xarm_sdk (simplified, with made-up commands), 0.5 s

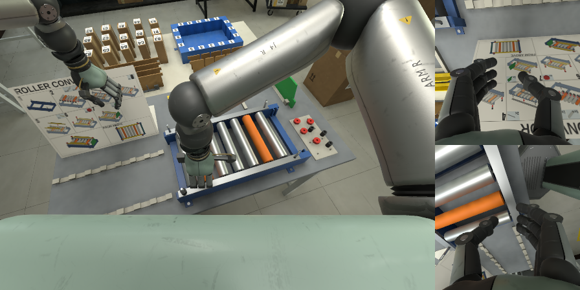R 312 50 157, -5 0 -100, -100 -4 4, 32, tips 0 -25 145, 23 24 147, 0 25 147, -23 23 146. L 568 401 214, 0 0 -100, -18 98 0, 38, tips 0 29 145, 23 -27 147, 0 -27 147, -23 -27 146. Base. Head 0 60. Camera 122 3 679, 50 0 -87, 0 -100 0
right.set_servo_cartesian([311.7, 49.8, 156.7, 177.4, 0.2, -87.7])
right.set_gripper_position(219)
right.move_thumb(0.0, -25.5, 144.8)
right.move_index(23.0, 23.6, 146.5)
right.move_middle(0.0, 24.7, 146.6)
right.move_ring(-23.0, 23.3, 146.4)
left.set_servo_cartesian([568.3, 401.0, 214.0, -180.0, 0.0, -169.7])
left.set_gripper_position(255)
left.move_thumb(0.0, 28.6, 145.1)
left.move_index(23.0, -27.0, 147.0)
left.move_middle(0.0, -27.0, 147.0)
left.move_ring(-23.0, -27.0, 146.5)
base.move(0.0, 0.0, 0.0)
head.move(0.1, 60.0)

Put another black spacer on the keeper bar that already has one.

right.set_servo_cartesian([382.6, -46.5, 146.5, 177.9, -0.1, -91.7])
right.set_gripper_position(215)
right.move_thumb(0.0, -25.0, 144.9)
right.move_index(23.0, 24.1, 146.6)
right.move_middle(0.0, 24.3, 146.6)
right.move_ring(-23.0, 23.1, 146.5)
left.set_servo_cartesian([568.1, 401.3, 214.0, -180.0, 0.0, -169.7])
left.set_gripper_position(260)
left.move_thumb(0.0, 28.3, 145.0)
left.move_index(23.0, -27.3, 146.9)
left.move_middle(0.0, -27.3, 146.9)
left.move_ring(-23.0, -26.9, 146.4)
base.move(0.0, -0.1, 0.0)
